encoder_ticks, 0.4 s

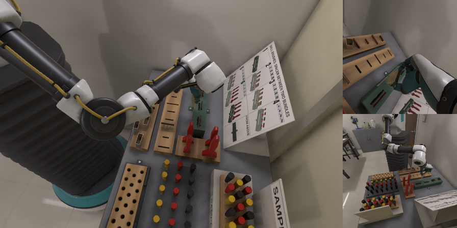R joints 12 45 85 74 -74 -66, 454 -428 127, 11 -7 -99, 53 85 0, 25, tips 15 20 124, 16 74 125, 7 45 62, -10 42 56, -22 42 51. Torso joints 450. Base. Camera 14 -706 704, 43 39 -81, 70 -71 3
2179,2558,3016,2889,1202,1299,25,15,20,124,16,74,125,7,45,62,-10,42,56,-22,42,51,450,0,0,2048

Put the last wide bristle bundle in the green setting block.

2212,2495,2998,2721,1280,1496,9,17,42,118,18,52,120,7,44,63,-11,43,56,-22,42,51,450,0,0,2048
